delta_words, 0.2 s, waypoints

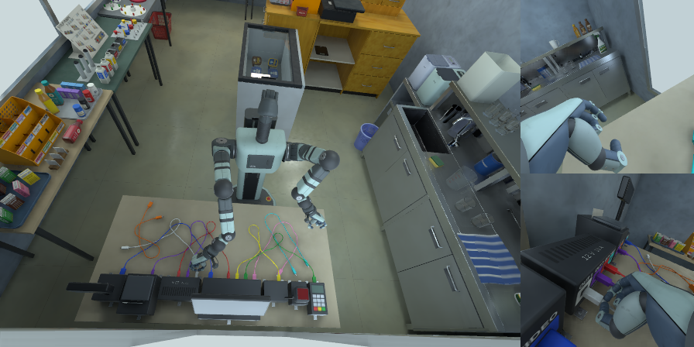R -164 1297 248, -1 87 -49, -100 0 3, 0, tips 14 33 90, 15 49 92, 5 37 59, -8 34 53. L 451 1202 462, 2 91 -42, -100 0 -4, 22, tips 14 -16 90, 14 -63 91, 6 -36 62, -8 -34 56. Base. Camera 1336, 10 83 55, 99 -12 0

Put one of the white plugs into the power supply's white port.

R right 3 up 1 near 8 tipaway 0 open 1t501506497i501493497m500500499r500500499 L right 0 tipaway 0 open 1t500500500i500500500m500500500r500500500 B500500500
